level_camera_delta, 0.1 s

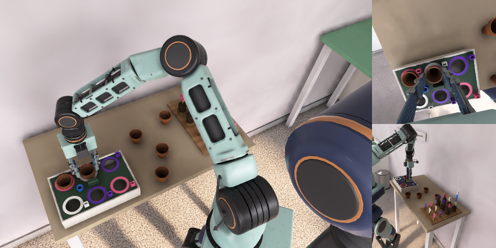R -267 933 561, 0 100 0, 87 0 49, 49. Base. Camera 1018, 6 77 64, 100 -7 0

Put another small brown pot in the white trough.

R500508500500500500495 B500500500
